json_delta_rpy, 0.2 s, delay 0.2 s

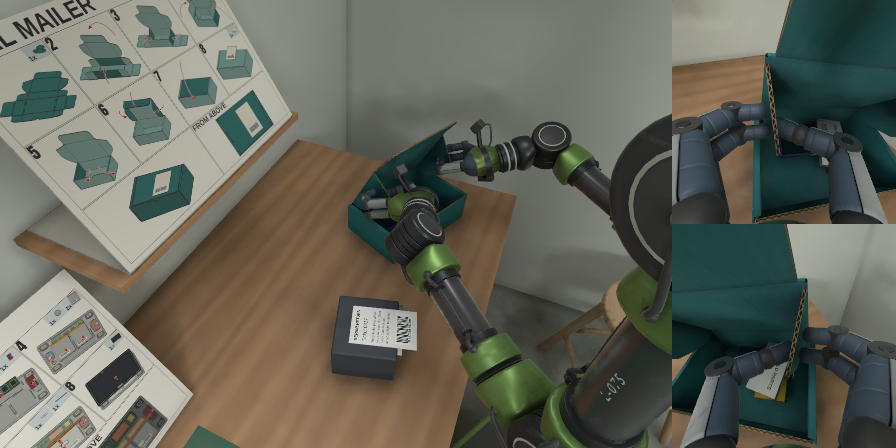R 603 -107 139, 87 28 -41, 27 -96 -8, 3, tips 0 3 124, 12 26 130, -12 22 130. L 591 58 138, 91 -13 -40, -10 -99 9, 2, tips 0 -4 124, 12 -24 130, -12 -22 130. Camera 62 541 740, 59 -41 -70, -58 -82 -1

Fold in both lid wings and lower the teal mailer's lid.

{"right": {"position": {"x": -5.2, "y": -0.5, "z": -11.3}, "rotation": {"roll": 0.7, "pitch": -5.6, "yaw": 0.1}, "grip": 0.00}, "left": {"position": {"x": -5.0, "y": -0.3, "z": -10.9}, "rotation": {"roll": 0.3, "pitch": -5.6, "yaw": 0.0}, "grip": 0.00}}
